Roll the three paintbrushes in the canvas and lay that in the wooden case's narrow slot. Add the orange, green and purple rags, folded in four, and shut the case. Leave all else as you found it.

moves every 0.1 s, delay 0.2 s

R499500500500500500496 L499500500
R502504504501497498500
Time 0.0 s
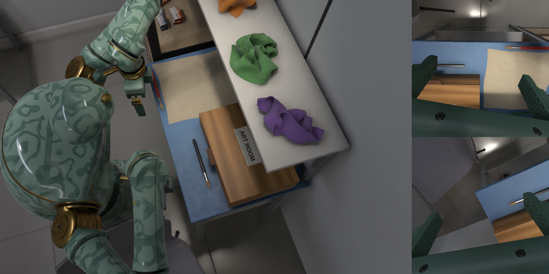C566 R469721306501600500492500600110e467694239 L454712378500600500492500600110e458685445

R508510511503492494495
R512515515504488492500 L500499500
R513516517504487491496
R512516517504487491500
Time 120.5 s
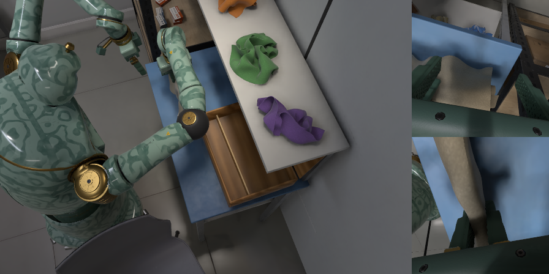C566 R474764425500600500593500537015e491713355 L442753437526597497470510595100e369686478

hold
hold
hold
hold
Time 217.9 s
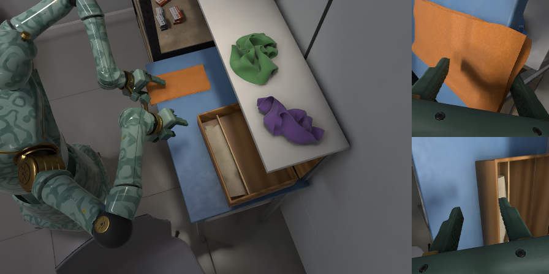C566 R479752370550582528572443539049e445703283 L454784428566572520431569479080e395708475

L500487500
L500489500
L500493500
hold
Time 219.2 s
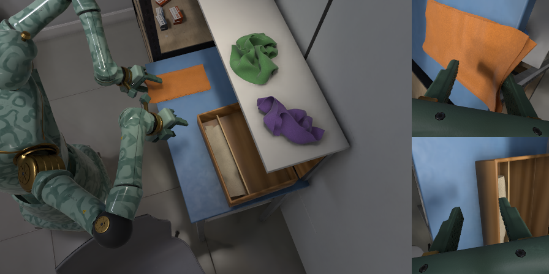C566 R479752370550582528572443539049e445703283 L453778428566572520431569479047e393704476

L496503499
L496503499500500500489
L495503499
L495503499500500500488
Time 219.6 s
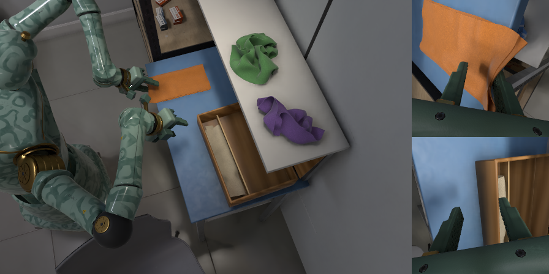C566 R479752370550582528572443539049e445703283 L451780427566572520431569479024e393704475

L496503499
L496503499500500500489
L496503499
L496503499
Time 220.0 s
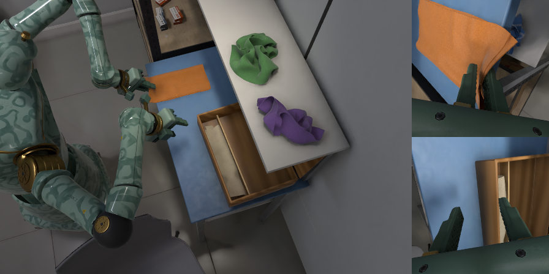C566 R479752370550582528572443539049e445703283 L450781427566572520431569479003e394705475

L497502499
hold
hold
hold
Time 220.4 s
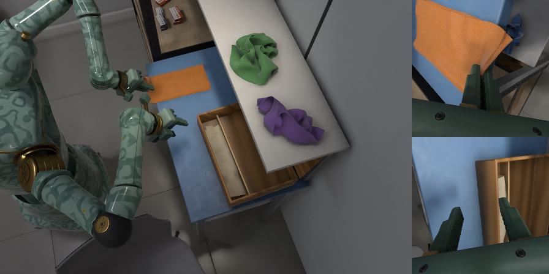C566 R479752370550582528572443539049e445703283 L449782427567572520431570479003e394705475

L498491499499500502500
L497482499498500504500
L497478499498500505500
L498478499499500505500
L498478499499500505500
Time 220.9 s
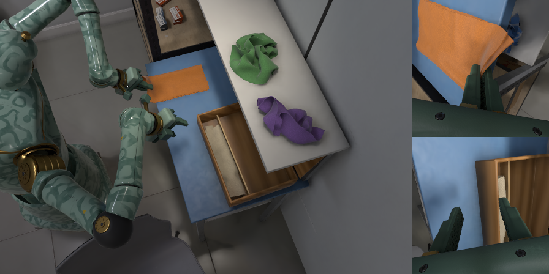C566 R479752370550582528572443539049e445703283 L448779426565574519429567478003e392703476

L497478499498500506500
L497478499498500506500
L497478499498500505500
L498478499499500505500
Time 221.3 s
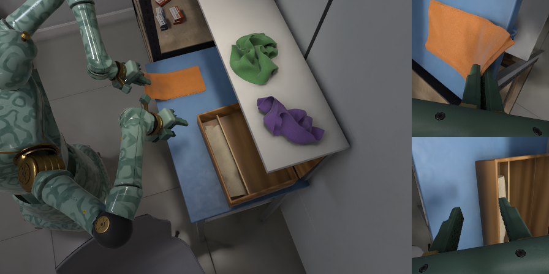C566 R479752370550582528572443539049e445703283 L447770426559579518424561477003e389698477

L497478499499499505500
L498478498498499505500
L497478498498500505500
L498477498499500505500
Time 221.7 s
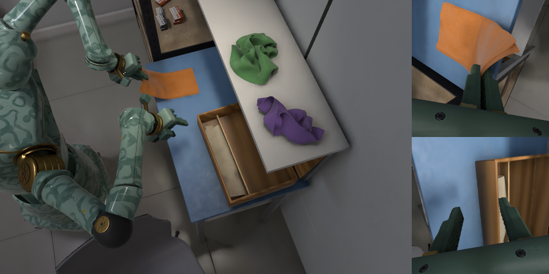C566 R479752370550582528572443539049e445703283 L446761426553584516420555476003e386693478

L498477498499500505500
L498478498498500505500
L497478499498500505500
L497478499499500505500
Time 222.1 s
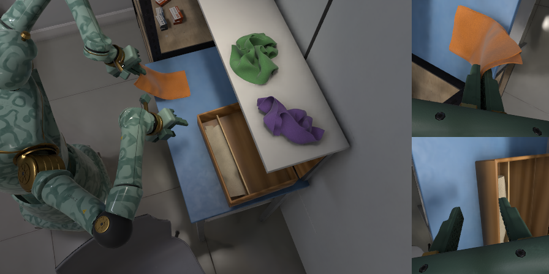C566 R479752370550582528572443539049e445703283 L445751425546588514416548475003e383689477

L498477498499500504500
L498478498498499505500
L497478498498500505500
L497482498499500504500
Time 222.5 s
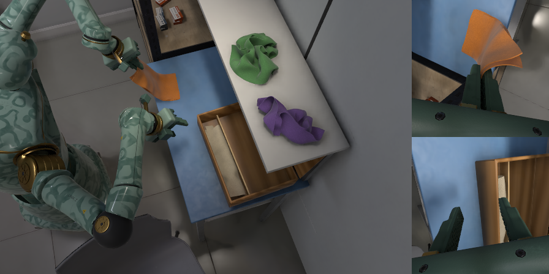C566 R479752370550582528572443539049e445703283 L444742424540591512413542474003e381686476

L497486499
L497488499500500502500
L496488499499500503500
L496488499499500503500
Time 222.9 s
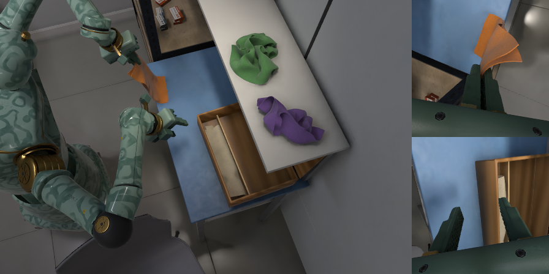C566 R479752370550582528572443539049e445703283 L443735424535593511411537473003e380682475

L496488499499500502500
L497488499499500502500
L497489499
L500496500500500502500
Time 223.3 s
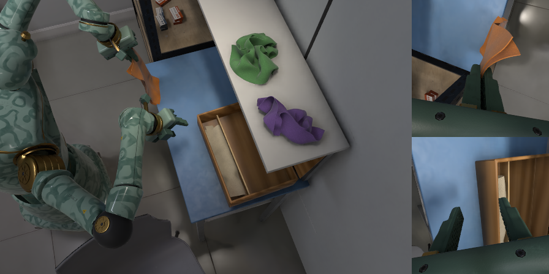C566 R479752370550582528572443539049e445703283 L442730423532594509410533473003e379680474

L503503501
L506507502
L506507502
L505507501
